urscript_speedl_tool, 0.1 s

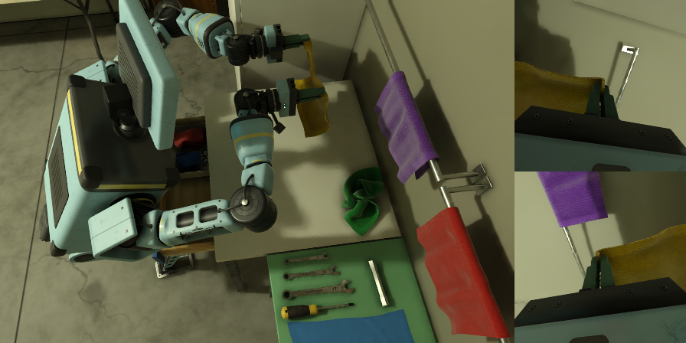R 170 773 630, 99 -5 15, 5 100 0, 4. L 138 773 835, 99 -4 15, -4 -100 -2, 4. Base. Camera 1212, -1 90 45, 100 1 0

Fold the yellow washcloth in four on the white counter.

speedl(in_tool([0.015, -0.028, -0.092, -0.40, -0.01, -0.03]), a=5) # right
rq_move(255) # right
speedl(in_tool([-0.013, 0.028, -0.097, 0.43, -0.01, -0.01]), a=5) # left
rq_move(240) # left
set_base([0.000, 0.000, 0.00])
